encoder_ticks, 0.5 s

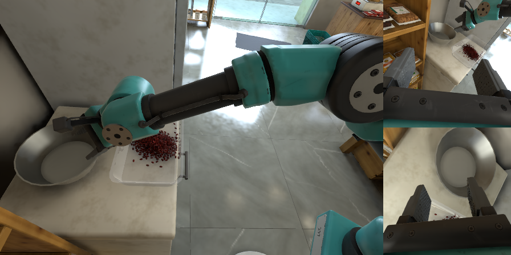R joints -25 56 71 -10 21 125, 814 92 232, 51 45 -74, 86 -24 45, 60. L joints 31 -10 137 105 46 39, 411 327 383, 93 -32 -16, -31 -95 8, 94. Camera 473 215 656, 29 -59 -76, -84 -54 10
1763,2684,2855,1930,2291,3474,60,2400,1935,3602,3247,2570,2486,94

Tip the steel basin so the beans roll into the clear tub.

1760,2671,2856,1933,2305,3474,60,2400,1935,3602,3247,2570,2486,94
